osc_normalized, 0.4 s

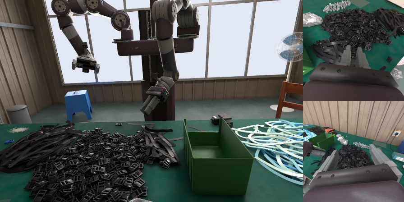R 317 -320 315, 92 37 -15, 40 -88 27, 94. L 411 -39 130, 62 -54 -57, -70 -71 -9, 20. Camera 1081 49 405, -94 -8 -33, -7 100 -6

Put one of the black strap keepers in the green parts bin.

[0.000, 0.000, 0.000, 0.000, 0.000, 0.000, -1.00, 0.375, 0.481, 0.135, 0.048, 0.020, 0.385, 1.00]
